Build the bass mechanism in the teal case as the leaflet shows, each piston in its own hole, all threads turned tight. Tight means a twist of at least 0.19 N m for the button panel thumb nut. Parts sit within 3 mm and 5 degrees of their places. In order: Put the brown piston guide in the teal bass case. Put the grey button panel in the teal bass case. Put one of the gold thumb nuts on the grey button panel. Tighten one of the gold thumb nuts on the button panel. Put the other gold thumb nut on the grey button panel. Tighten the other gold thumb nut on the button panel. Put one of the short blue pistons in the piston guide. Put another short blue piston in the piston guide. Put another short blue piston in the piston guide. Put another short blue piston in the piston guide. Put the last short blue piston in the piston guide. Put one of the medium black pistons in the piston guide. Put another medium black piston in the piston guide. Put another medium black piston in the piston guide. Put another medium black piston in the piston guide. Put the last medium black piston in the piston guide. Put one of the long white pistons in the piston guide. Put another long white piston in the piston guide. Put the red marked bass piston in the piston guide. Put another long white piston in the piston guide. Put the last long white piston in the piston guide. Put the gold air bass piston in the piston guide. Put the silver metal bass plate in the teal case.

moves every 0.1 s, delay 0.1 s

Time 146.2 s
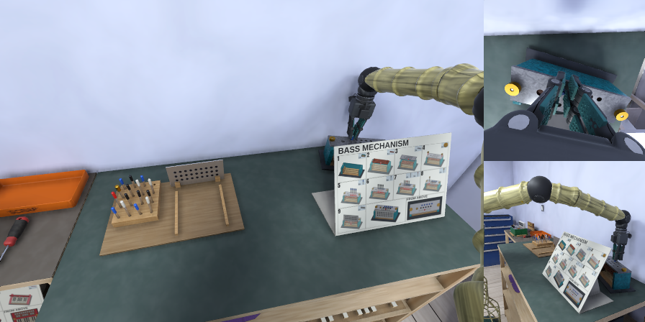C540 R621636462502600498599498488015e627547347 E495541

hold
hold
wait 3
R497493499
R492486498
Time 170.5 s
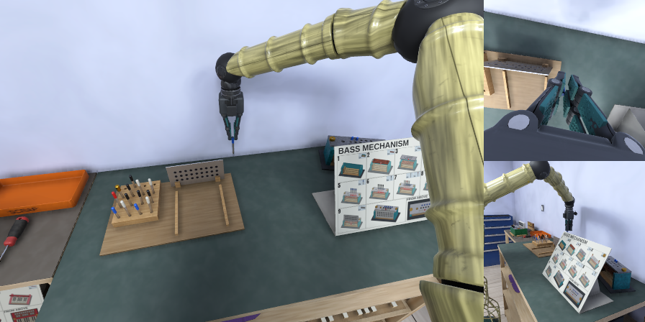C540 R495615428500600501600500507009e581517354 E495541

R553500511500502499500e534503492
R552499512500502500500e533504491
R552499512500503500500e531504491
R553499512e529504491
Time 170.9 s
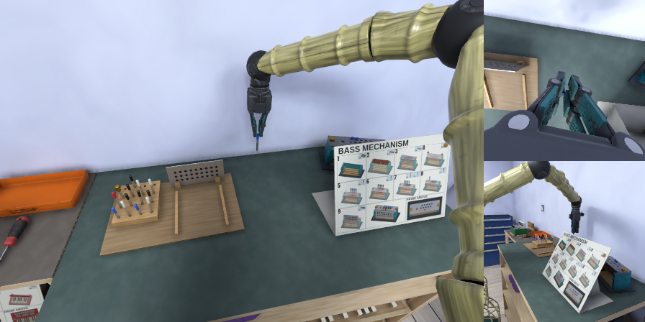C540 R521614434500600501600500504009e600519350 E495541

R552499511499502500500e528505491
R551499511499502500500e526506491
R552499511500502499500e525507491
R552499511500502499500e524507491
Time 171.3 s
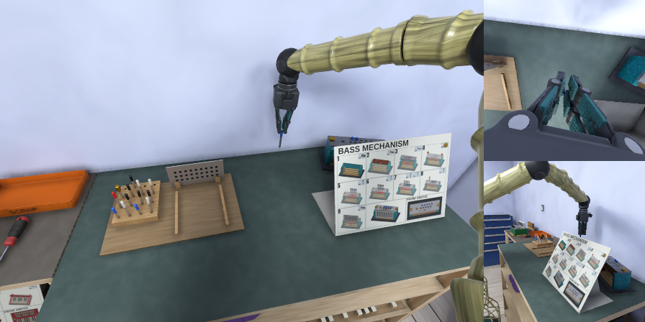C540 R542615439499600500600501501009e609521347 E495541

R551499511500502500500e522507491
R552499511500503500500e521508492
R552499511e520509493
R552499512500502499500e517509494
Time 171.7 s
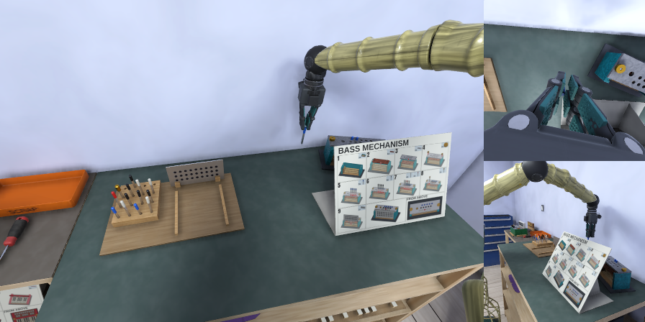C540 R568614445499600500600501497009e622525342 E495541

R552499511500502499500e516509494
R550499511500502500500e514510495
R551499511500502500500e513511496
R551500511500502499500e511511497
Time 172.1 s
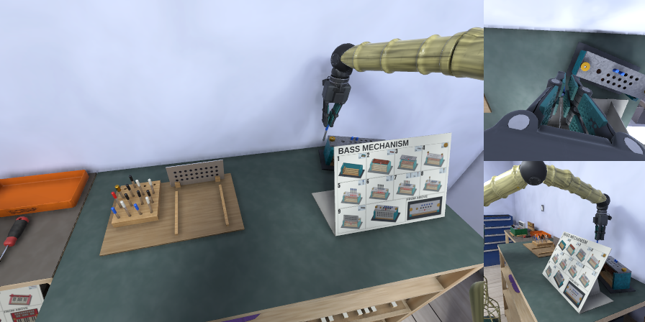C540 R591614451499600499600501494009e629530340 E495541

R551499511500503499500e509511499
R551499511e507512500
R550499511500502499500e504512501
R546499510500502499500e502512503
